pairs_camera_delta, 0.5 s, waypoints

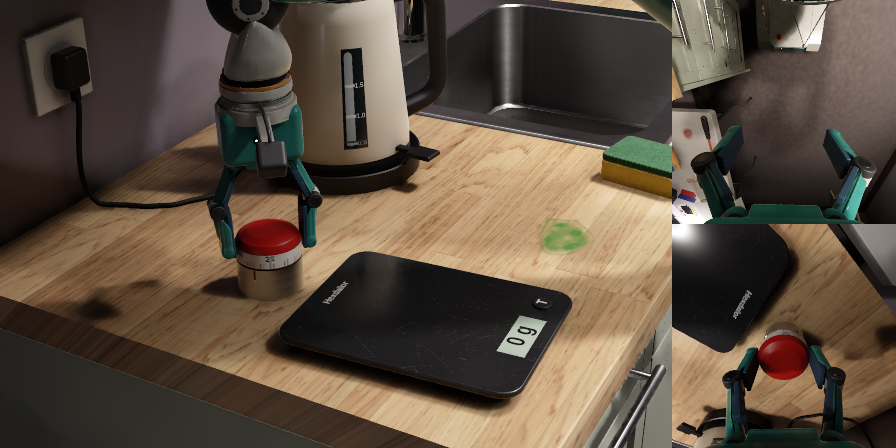R -64 12 1044, 4 88 46, -98 14 -17, 63. L 412 86 615, 3 89 46, 86 21 -47, 96. Camera 544, -3 -89 -46

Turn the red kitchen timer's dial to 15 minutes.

R: position x=+0 y=-1 z=-1 rotation rx=-0.3 ry=-0.2 rz=+0.4 grip=+21 | L: position x=+0 y=+0 z=-1
